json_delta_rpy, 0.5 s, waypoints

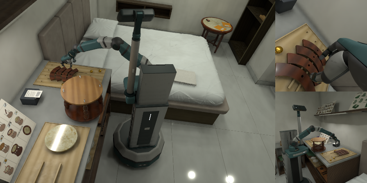R 337 676 931, 13 -3 -99, 23 97 0, 28, tips 15 17 124, 16 77 125, 7 43 74. Base. Camera -1088 397 2048, 68 -19 -71, -16 -98 11

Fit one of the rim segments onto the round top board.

{"arm": {"position": {"x": 26.7, "y": -11.7, "z": -89.5}, "rotation": {"roll": -0.1, "pitch": 0.5, "yaw": -2.7}, "grip": 0.30, "thumb": {"thumb_x": 0.0, "thumb_y": -0.2, "thumb_z": 0.0}, "index": {"index_x": 0.0, "index_y": 0.2, "index_z": 0.0}, "middle": {"middle_x": 0.0, "middle_y": 0.0, "middle_z": -0.1}}}
